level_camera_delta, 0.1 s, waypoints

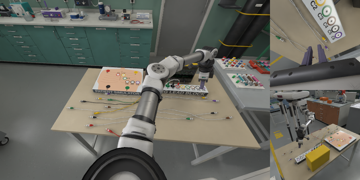R 437 510 503, 23 96 -14, 49 1 87, 17. Base. Camera 1468, 0 74 68, 100 0 0

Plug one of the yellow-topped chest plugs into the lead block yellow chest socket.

R519527494490475474500 B500500500
